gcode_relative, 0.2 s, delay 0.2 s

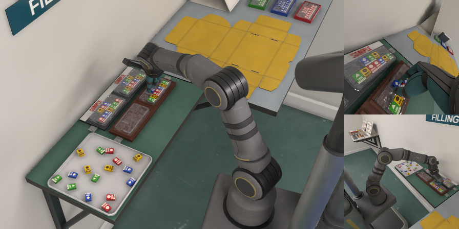R 464 -295 835, 17 16 -97, -13 -97 -19, 5, tips 13 27 105, 13 51 106, 5 37 56. Base. Camera 72 717 1829, 21 -66 -72, -95 -31 1

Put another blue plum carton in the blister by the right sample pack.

G91 G1 X0.0 Y1.6 Z-0.4 A-0.1 B0.4 C0.0 S0.0
M100 (thumb) -0.6 -4.0 1.2
M100 (index) -0.5 2.9 0.9
